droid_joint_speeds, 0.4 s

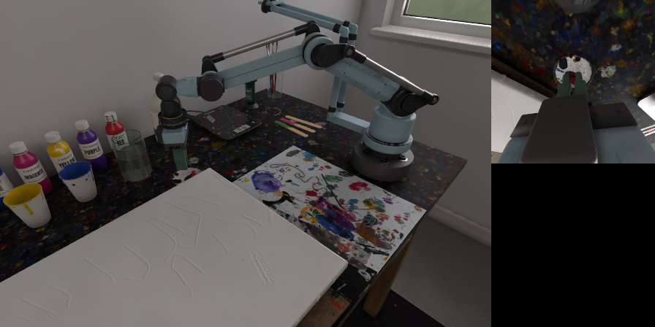R joints 39 62 105 0 90 0, 437 -350 48, 0 0 -100, -63 -78 0, 11. Camera 741 245 517, -54 -60 -59, -73 68 -3

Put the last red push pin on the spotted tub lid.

[0.00, 0.10, 0.12, 0.00, 0.00, 0.00, 0.92]
